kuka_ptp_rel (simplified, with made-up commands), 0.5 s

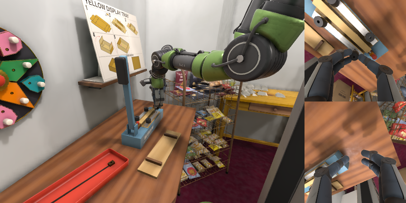R joints 13 6 89 39 -84 106, 530 -253 117, 0 0 -100, -48 -88 0, 29, tips 0 -23 145, 12 22 147, -12 22 147. L joints -36 12 79 12 -57 160, 487 -100 104, -4 5 -100, 60 -80 -6, 14, tips 0 15 145, 12 -15 146, -12 -16 147. Torso joints 826. Base. Camera 274 569 382, 31 -88 -35, -94 -34 2

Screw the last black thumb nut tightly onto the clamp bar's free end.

R: PTP_REL {A1 0.02, A2 0.05, A3 -0.09, A4 0.01, A5 0.01, A6 -0.03}
R: GRIP(28.4)
L: PTP_REL {A1 0.08, A2 0.21, A3 -0.60, A4 0.08, A5 0.35, A6 -0.15}
L: GRIP(0.4)
